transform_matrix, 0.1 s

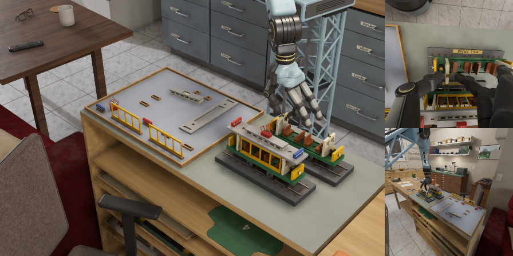R 571 581 1009, -1 8 -100, -21 97 8, 28, tips 0 -28 175, 30 112 167, 0 23 178, -30 112 167. Camera 1609 1631 1957, -45 -69 -57, -83 56 -2
matrix: -0.977 -0.213 -0.010 0.571 -0.213 0.974 0.082 0.581 -0.008 0.082 -0.997 1.009; gripper: 0.028; thumb: 0.000 -0.028 0.175; index: 0.030 0.112 0.167; middle: 0.000 0.023 0.178; ring: -0.030 0.112 0.167

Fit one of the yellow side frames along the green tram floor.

matrix: -0.976 -0.217 -0.011 0.585 -0.217 0.973 0.080 0.566 -0.007 0.081 -0.997 1.038; gripper: 0.031; index: 0.030 0.123 0.159; middle: 0.000 0.025 0.178; ring: -0.030 0.123 0.158
